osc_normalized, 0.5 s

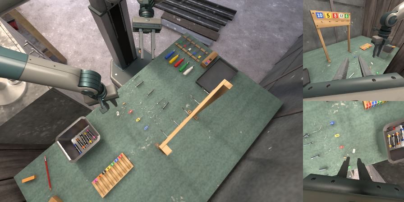R 431 -483 115, -1 0 -100, -52 -86 1, 30. L 445 -213 246, 62 -68 -38, -68 -71 16, 38. Camera 730 -489 778, -23 22 -95, 75 66 -2

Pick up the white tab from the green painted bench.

[0.020, -0.005, -0.354, -0.001, 0.000, -0.061, 0.53, -0.233, -0.166, -0.253, -0.184, -0.324, -0.189, 0.50]
